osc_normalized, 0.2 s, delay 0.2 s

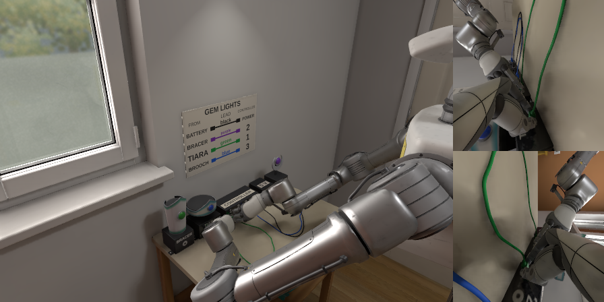R 657 -29 33, 78 -1 -62, 1 100 0, 1, tips 16 38 135, 17 62 136, 7 49 68, -11 47 60. L 675 85 33, 79 -15 -60, 18 98 0, 1, tips 16 -38 134, 18 -62 136, 7 -49 68, -11 -47 60. Base. Camera 68 752 777, 58 -71 -41, -78 -63 -1

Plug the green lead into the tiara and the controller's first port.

[0.030, -0.006, -0.002, 0.000, 0.000, 0.000, 1.00, 0.008, 0.043, -0.024, 0.006, -0.036, -0.023, 0.000, 0.000, 0.000, 0.000, 0.000, 0.000, 0.031, -0.003, -0.002, 0.000, 0.000, 0.000, 1.00, 0.006, -0.045, -0.025, 0.011, 0.041, -0.026, 0.000, 0.000, 0.000, 0.000, 0.000, 0.000, 0.000, 0.000, 0.000]
